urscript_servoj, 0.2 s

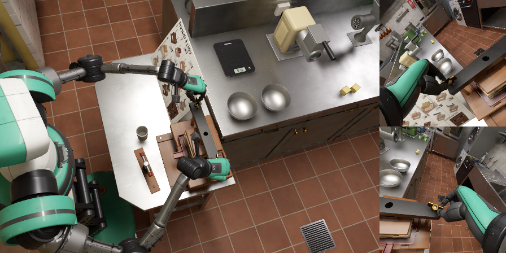R joints 50 32 -40 99 -152 82 -118, 594 -139 295, 17 25 -95, 95 -31 8, 0, tips 16 39 124, 17 58 126, 6 45 63, -10 43 56, -22 42 51. L joints 54 31 -39 92 38 -78 28, 604 142 296, 10 -6 -99, -98 15 -10, 0, tips 15 -38 125, 16 -57 126, 6 -45 63, -10 -43 56, -22 -42 51. Torso joints 418. Base. Camera 287 -431 1424, 20 37 -90, 95 -30 9
servoj([0.8735, 0.5547, -0.6912, 1.7274, -2.6478, 1.4285, -2.0645]) # right
rq_move(255) # right
set_thumb([0.016, 0.039, 0.124]) # right
set_index([0.017, 0.058, 0.126]) # right
set_middle([0.006, 0.045, 0.063]) # right
set_ring([-0.010, 0.043, 0.056]) # right
set_little([-0.022, 0.042, 0.051]) # right
servoj([0.9342, 0.5349, -0.6801, 1.6073, 0.6552, -1.3529, 0.4927]) # left
rq_move(255) # left
set_thumb([0.015, -0.038, 0.125]) # left
set_index([0.016, -0.057, 0.126]) # left
set_middle([0.006, -0.045, 0.063]) # left
set_ring([-0.010, -0.043, 0.056]) # left
set_little([-0.022, -0.042, 0.051]) # left
set_torso([0.418])
set_base([0.000, 0.000, 0.0000])

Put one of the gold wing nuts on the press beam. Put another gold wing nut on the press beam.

servoj([0.8581, 0.5872, -0.7378, 1.7858, -2.7244, 1.3779, -2.0891]) # right
rq_move(246) # right
set_thumb([0.016, 0.032, 0.124]) # right
set_index([0.016, 0.063, 0.125]) # right
set_middle([0.006, 0.044, 0.064]) # right
set_ring([-0.010, 0.042, 0.057]) # right
set_little([-0.021, 0.041, 0.052]) # right
servoj([0.8510, 0.5751, -0.6497, 1.6911, 0.6189, -1.2491, 0.5353]) # left
rq_move(246) # left
set_thumb([0.015, -0.031, 0.124]) # left
set_index([0.016, -0.063, 0.126]) # left
set_middle([0.006, -0.044, 0.065]) # left
set_ring([-0.010, -0.042, 0.057]) # left
set_little([-0.021, -0.042, 0.051]) # left
set_base([0.000, 0.000, 0.0002])
